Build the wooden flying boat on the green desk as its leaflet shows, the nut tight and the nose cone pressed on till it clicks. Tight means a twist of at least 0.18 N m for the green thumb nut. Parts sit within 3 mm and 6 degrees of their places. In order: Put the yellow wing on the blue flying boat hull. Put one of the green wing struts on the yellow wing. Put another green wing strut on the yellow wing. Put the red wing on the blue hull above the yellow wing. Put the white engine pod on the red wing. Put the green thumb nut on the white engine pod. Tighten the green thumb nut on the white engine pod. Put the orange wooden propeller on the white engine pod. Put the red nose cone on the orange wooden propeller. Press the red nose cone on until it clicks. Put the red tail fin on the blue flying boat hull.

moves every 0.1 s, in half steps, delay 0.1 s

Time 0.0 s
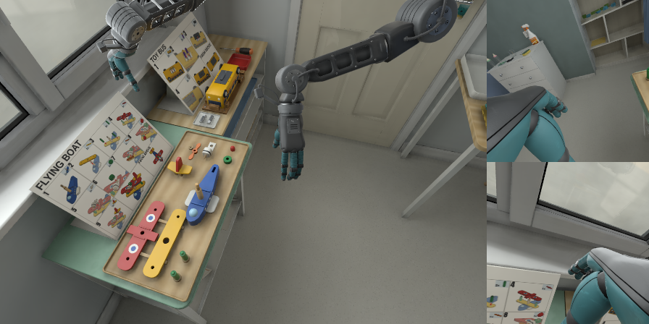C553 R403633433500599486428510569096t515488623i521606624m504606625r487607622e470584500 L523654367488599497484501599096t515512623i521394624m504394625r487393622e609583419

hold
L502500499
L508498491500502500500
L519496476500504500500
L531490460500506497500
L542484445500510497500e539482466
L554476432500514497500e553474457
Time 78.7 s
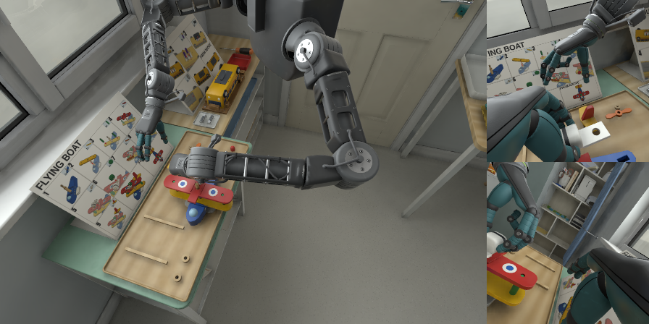C553 R421675396497594467466468411096t515488623i523606624m506606625r490541566e417614521 L455674371512593534595499469026t515474624i524433625m506433625r490458556e561632344

L494512426e486502499
L496524459e490504501
L499522487
hold
hold
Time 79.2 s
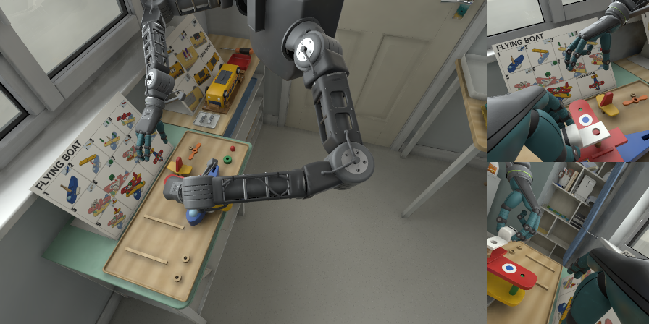C553 R421675396497594467466468411096t515488623i523606624m506606625r490541566e417614521 L454677355512594533595499470026t515474624i524433625m506433625r490458556e559633344

hold
L502502499500502500500
L502506499501504502500
hold
hold
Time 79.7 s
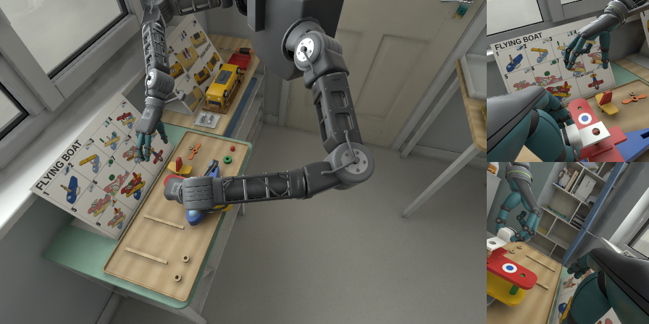C553 R421675396497594467466468411096t515488623i523606624m506606625r490541566e417614521 L454678355512594533595499469026t515474624i524433625m506433625r490458556e559633344

hold
L500504500
L500510500
L500518500
L500524500
L500526500
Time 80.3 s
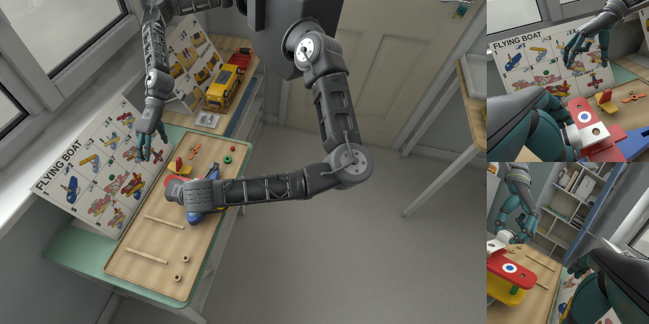C553 R421675396497594467466468411096t515488623i523606624m506606625r490541566e417614521 L454680355511594533595499469026t515474624i524433625m506433625r490458556e559634345

L500524500
L500518500
L500512500
hold
hold
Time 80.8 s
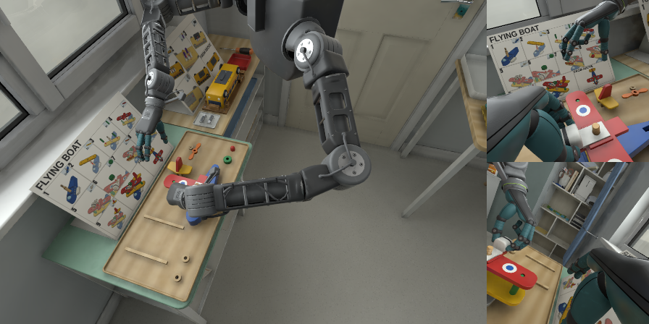C553 R421675396497594467466468411096t515488623i523606624m506606625r490541566e417614521 L454685355511594533595499469026t515474624i524433625m506433625r490458556e558635345

hold
R510508481506498495500t500511501i500485501m500488500 Lt500489498i499506499m500505499
R523516456514496488500 Lt501500500i500501500m500501500
R538524428522494483500t500514501i501488500m500488500 Lt500502500i500498500m500498500
R547532411527494479500t500505501i501500500m500498500 Lt500504500i500496500m500496500
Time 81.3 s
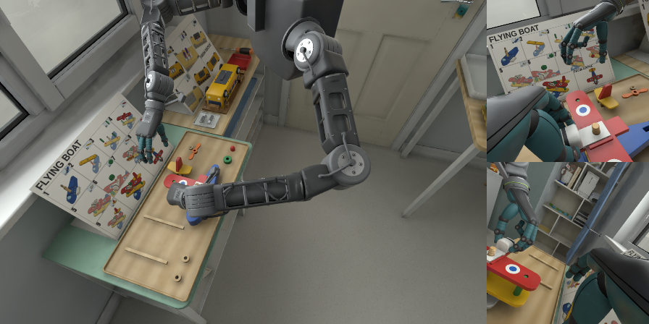C553 R423676392501596471466473410083t515497624i523593626m506597625r490541566e418612515 L454685355511594533595499469028t515475625i523432626m506432626r490458556e558635345

R551538406529494478500t501518500i500493500m500491499r500500498 Lt500509500i500490500m500490500r500501503
R547542414525494481500t500503500i500498500m500498500r499500500e562546388 L502496499r500501505
R537544444518496487500t500516499i499491500m500492499r500500499e549568431 L501480502r500502507
R523546478508498493500t499495499i500502500m501500500r500500501e528562471 L502466506500502500500t500502500i500499500r500501506
R507530496502500499500e510534494 L511468531497514503500r500501505
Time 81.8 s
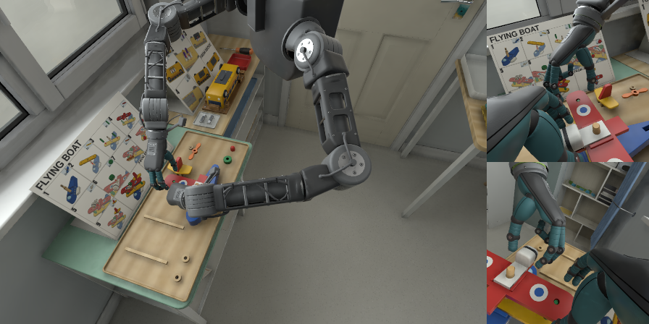C553 R435686373518598493469499405061t515511625i524586626m506588625r490541565e431616488 L454684355512594533595499469047t515484625i524422626m506422626r490459561e559635345

Rt500491500m500502501 L522484555494526508500t500497500i500501500m500501500r500500503
L530500572492534509500t500492499i500503499m500503499r500500501
L535508573492536509500t500499500i500501500m500501500r500500501
L533514575492536509500t500501500i500501500m500501500
L532516573492536509500t500502500
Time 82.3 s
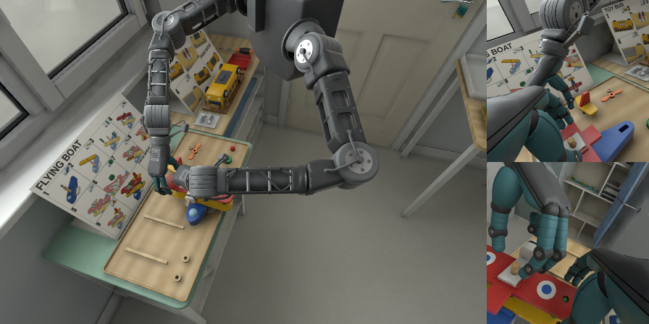C553 R437690373519598494469500405068t515505625i524588626m506589626r490541566e432621487 L460680367512596525586502449041t515480624i524424625m506424625r490460566e562633345

L532520573492536509500
L533524572492538509500
L533526572492538509500
L532528570492536509500
L531534569491536508500
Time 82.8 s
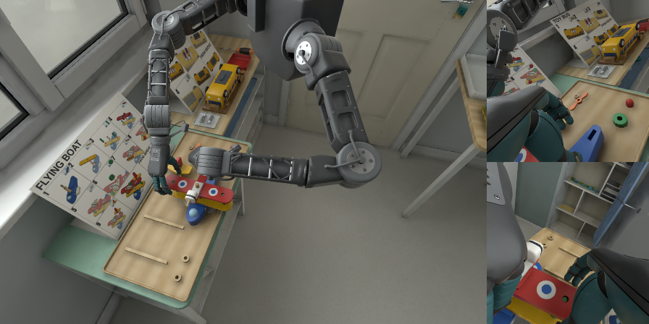C553 R436690373519598494469500405069t515505625i524588626m506588626r490541566e432620487 L468686385510598514566504425043t515482624i524424625m506424625r490460566e564634346

L529536567491536508500e491516505
L529538567492536509500
L528538566492536509500
L531542566492536509500
L529540564492536509500
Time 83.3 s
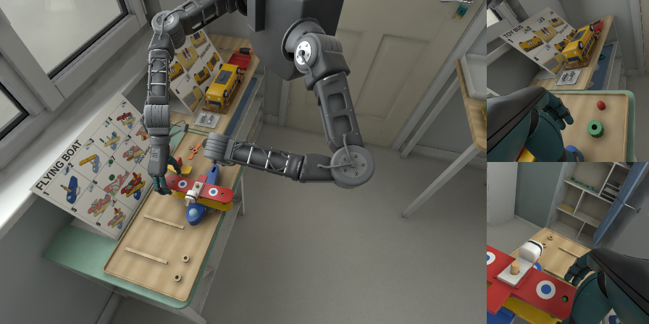C553 R436690373519598494469500405069t515505625i524588626m506588626r490541566e432620487 L475695401505600504539502408043t515482624i524424625m506424625r490460566e563639347

L522540547494526508500
L514536528495516504500
L506524510
hold
hold
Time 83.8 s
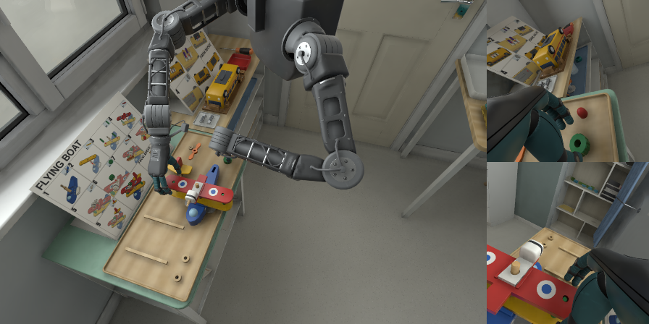C553 R436690373519598494469500405069t515505625i524588626m506588626r490541566e432620487 L480704412500600499520499402043t515482624i524424625m506424625r490460566e561645350

hold
L497510500
L497522500
L498528501
L498526501
L500524500
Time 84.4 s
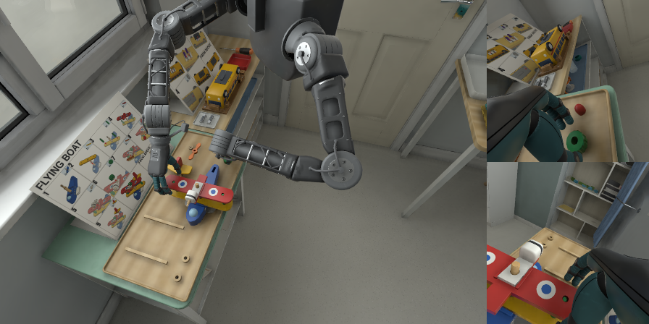C553 R436690373519598494469500405069t515505625i524588626m506588626r490541566e432620487 L479707412501600499520499402043t515482624i524424625m506424625r490460566e561646351

L500522500
L500514500
hold
hold
hold
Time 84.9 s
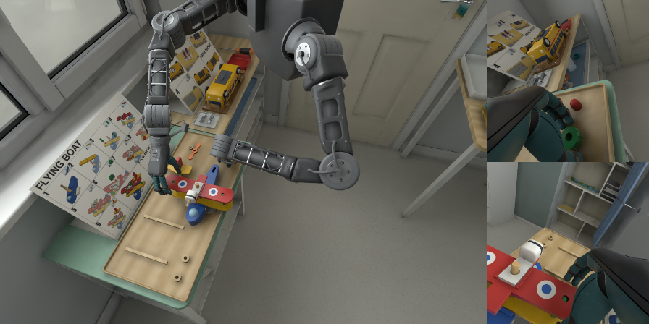C553 R436690373519598494469500405069t515505625i524588626m506588626r490541566e432620487 L479711412501600499520499402043t515482624i524424625m506424625r490460566e561648352

L500498500501500502500
Lt500494500i500506500m500506500
Lt500498500i500501500m500501500
Lt500492499i500504499m500503499r500500499
Lt500496500i500505500m500505500r499500500
Li500505500m500505500r500500501
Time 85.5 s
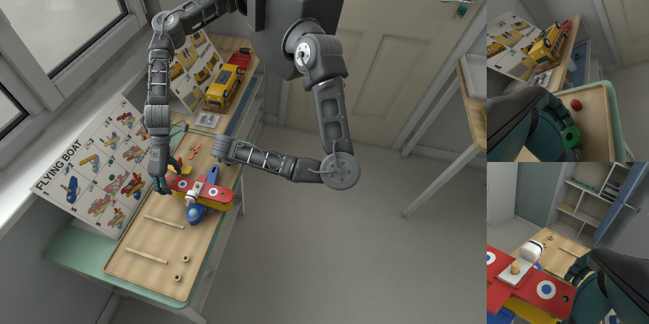C553 R436690373519598494469500405069t515505625i524588626m506588626r490541566e432620487 L479711412500600500520500402033t515476624i524428625m506427625r490460566e561648352

Lt500498500i500504500m500504500
Lt500498500i500501500m500501500r501500500
Lt501491498i500504499m500503499r500500498
Lt501485496i499507498m500506498r500500497
Lt501483496i499508498m500507498r500500497
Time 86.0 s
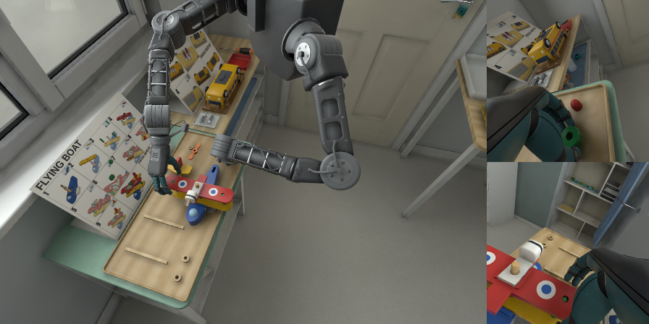C553 R436690373519598494469500405069t515505625i524588626m506588626r490541566e432620487 L479711412500600500520500402028t515474624i524431625m506431625r490460565e561648352

L500498500t501484496i499509498m500508498r500500497
L500492500t501487497i499508498m500507498r500500497
L500482500t501490498i499507499m500505499r500500497
L500474500m500505498r500500497
L500470500r500499497
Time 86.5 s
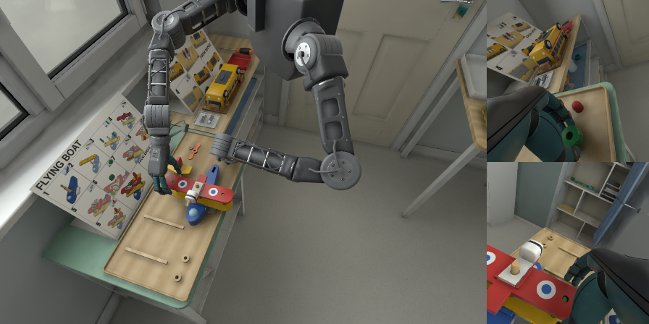C553 R436690373519598494469500405069t515505625i524588626m506588626r490541566e432620487 L479709412500600500520500402027t515474624i524431625m506432625r490460560e561647351

L500472500t501489497r500499497
L500478500
L500488500
Lr500499499
hold
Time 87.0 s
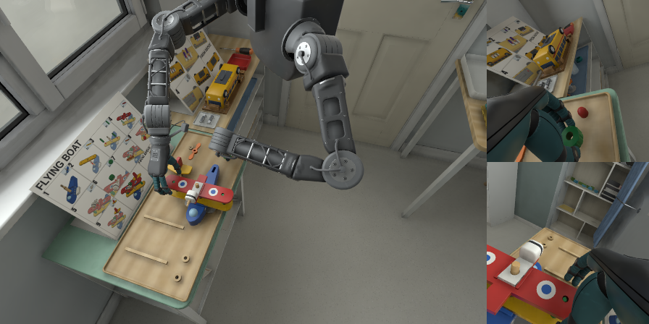C553 R436690373519598494469500405069t515505625i524588626m506588626r490541566e432620487 L479704412500600500520500402027t515474624i524432626m506432625r490458557e561645350

hold
R499502498500498500500t500511500i500489500m500488500 L498486494500492500500r499499499
Re503514500 L494472484500484500500
R499500498500498500500t500510500i500490500m500493500 L489466472500472500500
R500500500t500503500m500496500 L485468465500466500500
Rt500503500m500497499 L483468462500460500500
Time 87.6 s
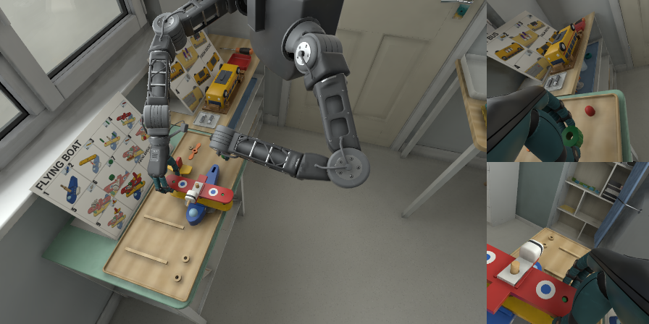C553 R436690372519598494470500405050t515514625i524578626m506579626r490541566e432622487 L478699408500600500533500406027t515474624i524432626m506432625r489457556e563641349

Rt501510498i499495499m500494498r500500497 L482468460500460500500
Rt501517497i499493498m500492497 L482468460500460500500
Ri499493499r500500497 L482468460500460500500
Rt501518497i500491499m500490498r500500497 L482468460500460500500
L482468460500460500500
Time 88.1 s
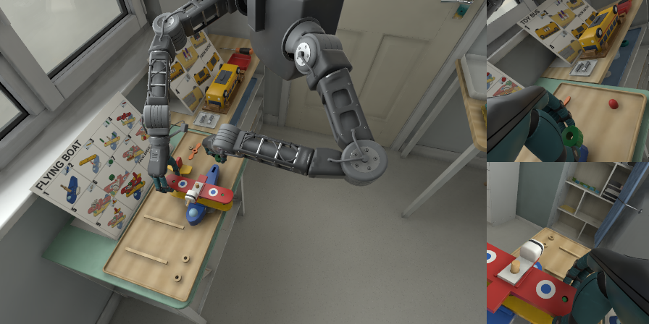C553 R436690373519598494470500405047t515515624i523577625m506577625r490541562e432622487 L473691398501600500563499423027t515474624i524432626m506432625r489457556e568632346

Rr500500497 L482472460500462500500
Rr500501497 L480472459500462500500
L480474459500460500500
Rt500518497r500501498 L480476456498460501500
L480478456498460501500
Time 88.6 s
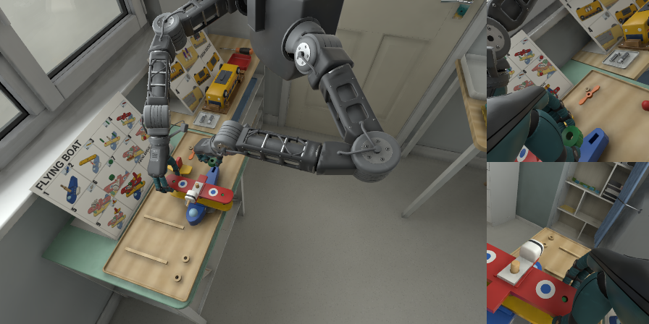C553 R436690373519598494470500405047t516515624i524577625m506577625r490542558e432622487 L468684388501600500586499448027t515474624i524432626m506432625r489457556e571624344

Rr500501498 L479480455500460500500
L479482455500460500500
L478484453500460500500
L479484452500460500500
L478482453500460500500
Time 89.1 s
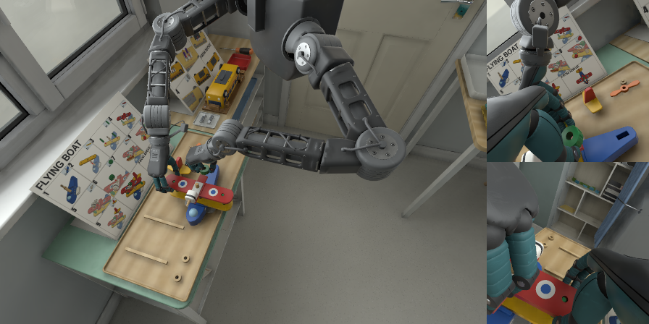C553 R436690373519598494470500405047t515515624i524577625m506577625r490543556e432622487 L463679376501600500598499481027t515474624i524432626m506432625r489457556e572621344

L479482455500460500500
L480486456500462500500
L484502466499472498500
L489518478497482500500
L495518491
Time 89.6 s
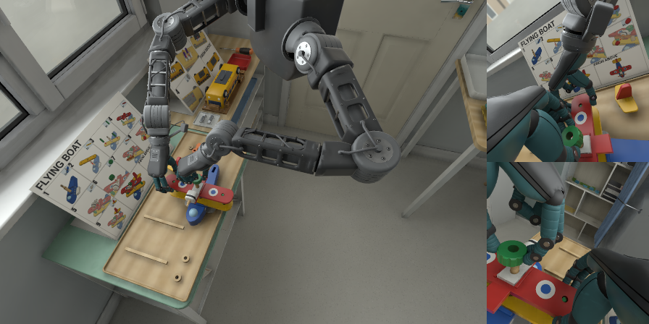C553 R436690372519598494470500405047t515515624i524577625m506577625r490543556e432622487 L459677366502600501599498510027t515474624i524432626m506432625r489457556e570624344

hold
L502502499500500500500
hold
hold
L501506502501500504500
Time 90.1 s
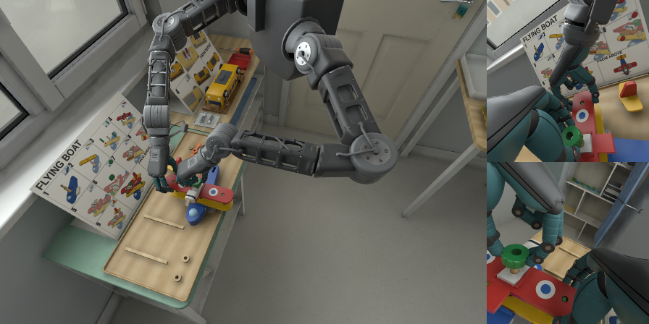C553 R436690373519598494470500405047t515515624i524577625m506577625r490543556e432622487 L458679365501600501599499513027t515474624i524432626m506432625r489457556e570625344

L501512502502502506500
L501514502
L498514501501500502500
L498514501
L500514500
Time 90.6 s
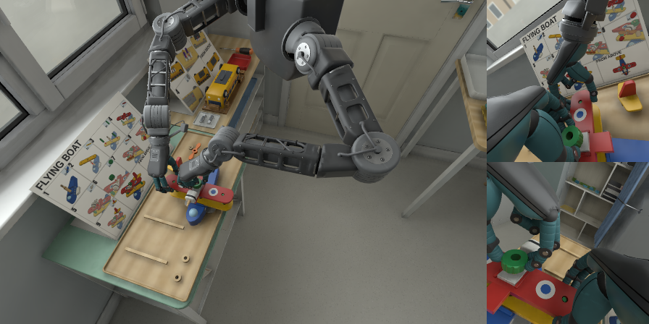C553 R436690373519598494470500405047t515515624i524577625m506577625r490543556e432622487 L458682366499600502599501512027t515474624i524432626m506432625r489457556e571624344

Lt502489498m500504499
hold
Lt502487497i499508498m500505499
Lt502485496m499506498
Lt502483496i499509498m499507498
L501504502500516500500
L501504502500546500500i498509497m500506498
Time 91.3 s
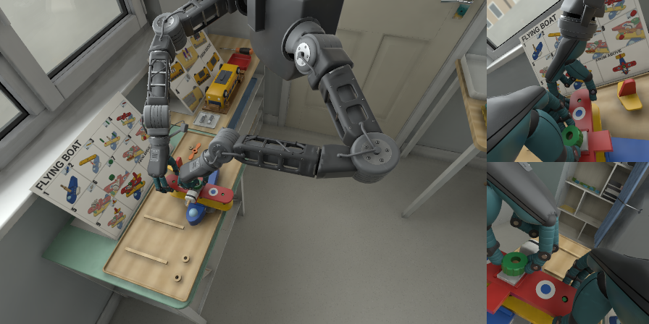C553 R436690373519598494470500405047t515515624i524577625m506577625r490543556e432622487 L458683366499600502599501512027t516474624i524432626m506433625r489457556e571625345

L500504500498570501500
L500504500498580501500
L501504502498584501500
L500502503500586500500
L500504503498594501500t499485496i499511498
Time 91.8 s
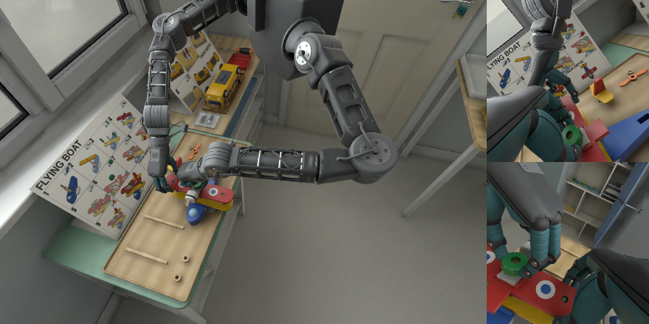C553 R436690373519598494470500405047t515515624i524577625m506577625r490543556e432622487 L458683365499600501592502460026t517473624i523431625m506432625r489457556e569626344

L501504502498606501500t499486496e423556506
Rt502518498i499491499 L501502502500588500500t500493498i500505499m500503499
L501502502500548500500t501500500i500499500m500501500
L503502503499512498500t501502500i500497500m500498500
Rt501517497m499491498 L501500504497498497500t501503500i500496500m500496500
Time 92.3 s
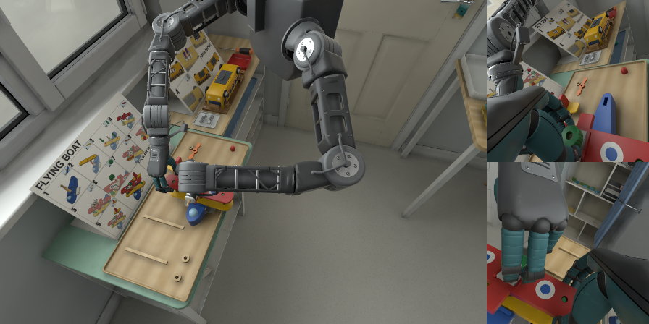C553 R436690373519598494470500405047t516514625i524576625m507576625r490543556e432622487 L458683365498600502545502411028t517474624i523430625m506432625r489457556e555636345

Rt501516498i499492499m500492499 L498498504497468497500
Rt501515498i499493499 L498498501499426498500i500501500
L503498500500402500500
Rt500514498m499493498 L503498500501404502500i500501500r500500501
Rt500513498i499494499 L498498501501412502500t499501500r500501505
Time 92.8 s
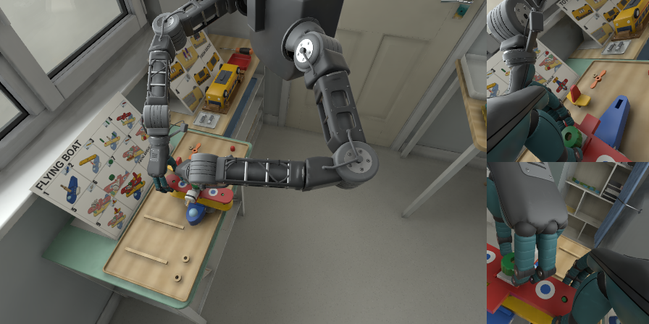C553 R436690373519598494470500405047t516514625i524577625m507576626r490543556e432622487 L458683366501600500576499435034t517477624i523428626m506428625r489457556e563631344

L497498503501416502500t498501500
Rt501514498 L500500503500418500500r501501505e518504506
Rt501516498i500493499m500493498 L500500503500420500500m501500500r501501505e512542514
Rt501517498i500492499m500492498 L500500500501444502500t499501500r500501505
hold
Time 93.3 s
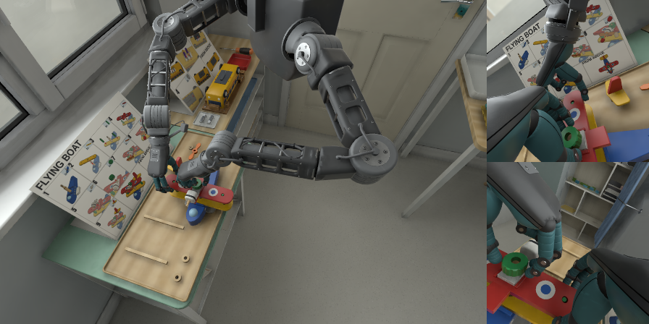C553 R436690373519598494470500405047t515514624i523576625m506576626r490543556e432622487 L458683366501600500600499502035t516478624i523428626m506428625r490459562e570628345

L499498496r500501502
Rt500516498
hold
Rt500515498i499493499m500493498 Le500510503
Le502524509
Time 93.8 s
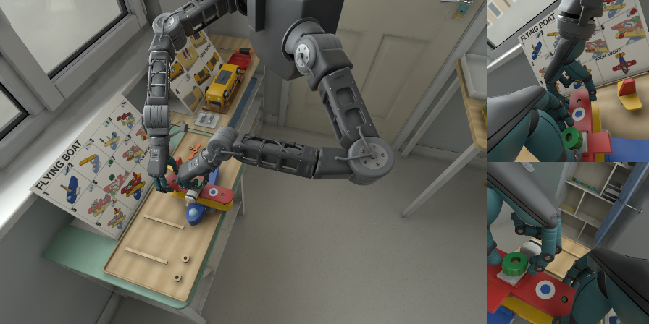C553 R436690373519598494470500405047t515514625i524576625m506576625r490543556e432622487 L458683366500600501599500513036t515479624i523428626m507428625r490460566e570630346

Le504544517
Le503556524
Le502566530
Le499568535
Le496572541
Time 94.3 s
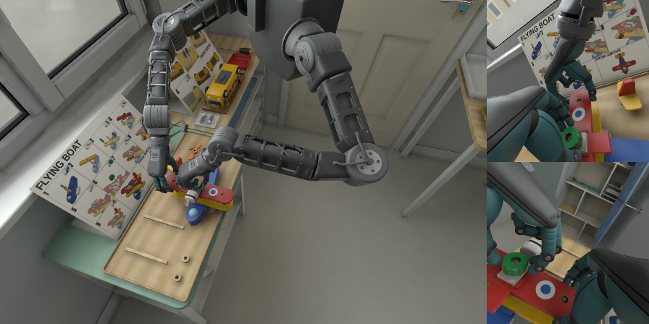C553 R436690373519598494470500405047t515514625i524576625m506576625r490543556e432622487 L458683366500600501599500512036t515479624i523428626m507428625r490460566e571640350

Le493572543
Le493552532
hold
hold
hold
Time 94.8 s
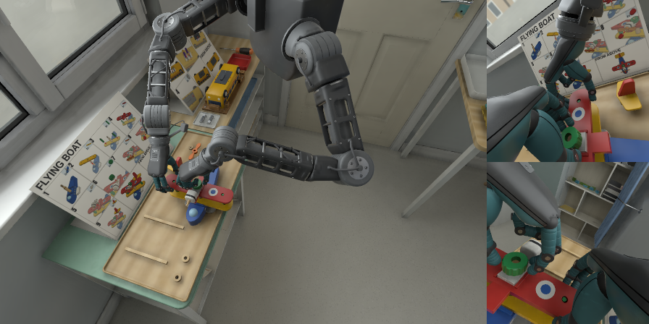C553 R436690373519598494470500405047t515514625i524576625m506576625r490543556e432622487 L458683366500600501599500513036t515479624i523428626m507428625r490460566e570654358

hold
L498500501500502500500t500497500i500504500m500503500
L500500500499510498500t500495500i500505500m500505500
L500500500499544498500
L500502500500582500500t500499500i500501500m499500500
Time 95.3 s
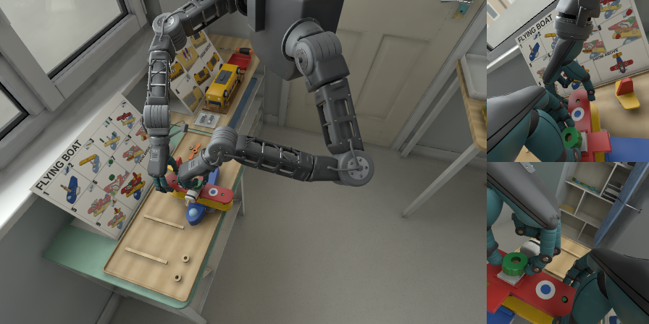C553 R436690373519598494470500405047t515514624i524576625m506576625r490543556e432622487 L458683366501600500600499507030t515476624i523432626m507431625r490460566e570653358

L500500497500604500500t500493499i500504499m500503499r500500498
L499500496500608500500t500486497i499507498m500506498r500500497
L499500498500612500500t501484496i499508498m500508497r500500497
L497500500503616500500t500487496m500507497r500500497
L497498500503590500500t500494499i500503499m500503499r500500499
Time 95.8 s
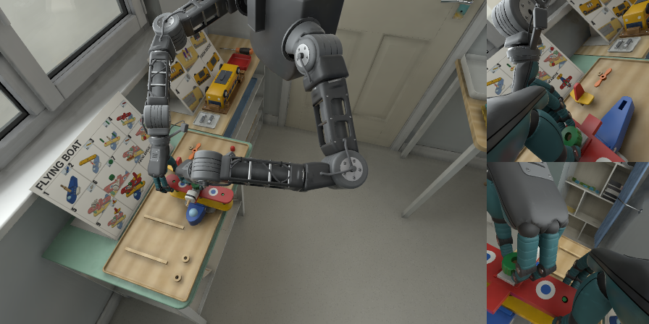C553 R436690373519598494470500405047t515514624i524576625m506576625r490543556e432622487 L458683366500600499569499427026t516474624i524433625m506432625r490460563e562647352

L498498501502546499500t500501500i500499500m500499500r500500502
L501498502499484498500t500503500i500497500m500497500
L503500500500428500500i500497500m500496500
L503502500500394500500t500501500m500498500
L503502503500386500500i500498500e578508520
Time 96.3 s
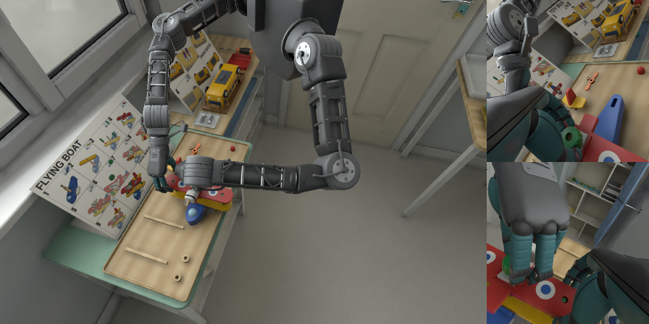C553 R436690373519598494470500405047t515514624i524576625m506576625r490543556e432622487 L458683366500600500569500427033t516477624i524430625m506429625r490460565e557648351

L500498503500386503500e552556550
L498500501500384503500t499500500e531574560
L500500500500402503500t499496500i500505500m500504500r500500501
L500498497498446501500
L500498497500502500500t500499500i499500500m500499500r500500501
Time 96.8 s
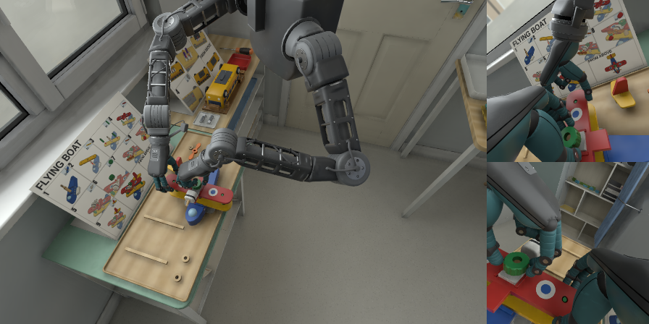C553 R436690373519598494470500405047t515514625i523576625m506576625r490543556e432622487 L458683366500600500600500509030t515476624i524431625m506430625r490460565e569657360

L499500498499560498500t500496499i499500499m500501499
L500500500499598498500t500491498i499503499m500504499r500500497e484464466
L500500497500612500500t501489497i500505499m500506498
L499500498503616500500t500488497i500506499m500506498r500500497
L499500498503618500500t500486496i499506498m500506498r500500497e416498486
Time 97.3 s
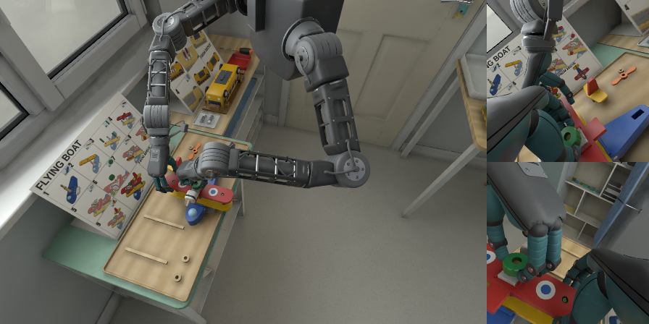C553 R436690373519598494470500405047t515514624i523576625m506576625r490543556e432622487 L458683366501600499586499449027t516473624i523431625m506431625r490460563e566652356

L497498500500606500500t500491498i499504499m500504499r500500498
L498498501500566500500t500498500i500501500m500501500r500500501
L498498501500512500500t500502500i500498500m500498500
L501500502500448500500t499502500
L503502500500404500500
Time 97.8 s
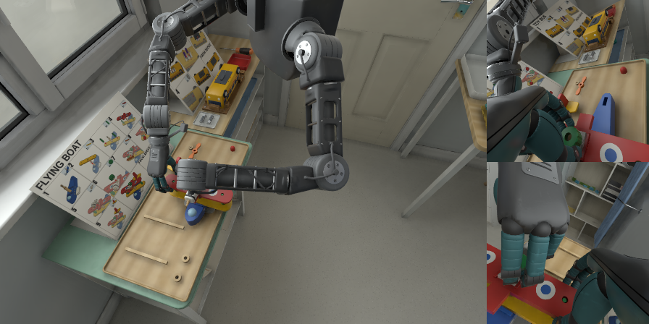C553 R436690373519598494470500405047t515514624i523576625m506576625r490543556e432622487 L457683366500600500549500413030t517475624i523430625m506430625r490460562e552652354

L504502502500386500500
L501500502501386502500e568514523
L498498501500384503500e541550547
L498500501500392503500t499497500i501503500m500499500r500500503
L498498501500430503500
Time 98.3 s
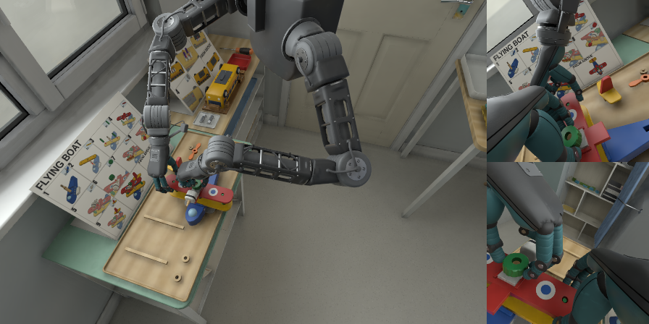C553 R436690372519598494470500405047t515514624i523576625m506576625r490543556e432622487 L458683366500600500600500490032t516476624i523429625m506429625r490460563e568655358

L499500498500484500500t499501500
L500500497499548498500t500497499i499499500m500502500e498482483
Rt500516498 L500500497499592498500t500491498i499501500m500504499r500499498
L500500497500614500500t501490498i499503499m500505499r500500497e464468465
L499500498500620500500t500490498i500505499r500500497
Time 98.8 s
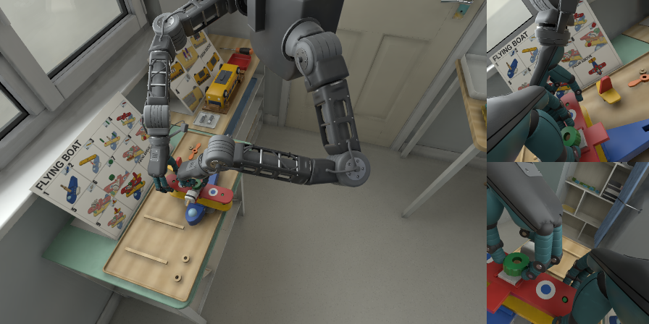C553 R436690373519598494470500405047t515514625i523576625m506576625r490543556e432622487 L458683366501600500596499471028t516474624i523431625m506429624r490459564e568655359

L497500500503622500500t499490498i499506499m500505499r500500497
L498498501503612500500t499492498i499504499m500504499
L498498501503572500500t500498500i500501500m500501500r500500501
L498498501500518500500t500501500i500498500m500498500
L501500502500454500500
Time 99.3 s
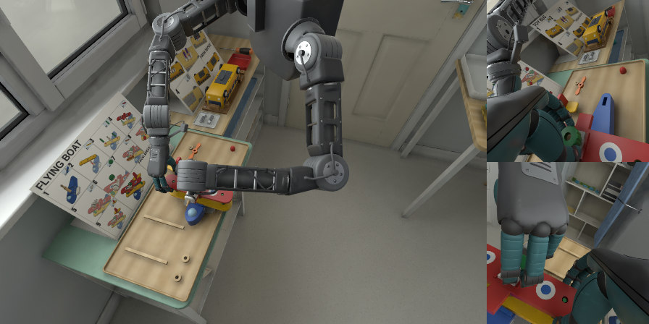C553 R436690373519598494470500405047t515514624i523576625m506576625r490543556e432622487 L458683366500600500544500410028t517474624i524431625m506430625r490460562e552652354

L501500502500408500500e574502510
L503502503500388500500m500501500
L501500502500386500500e570506519
L500500500498386501500
L500498500500390503500t499500500i500499500m500499500r500500503e526534533
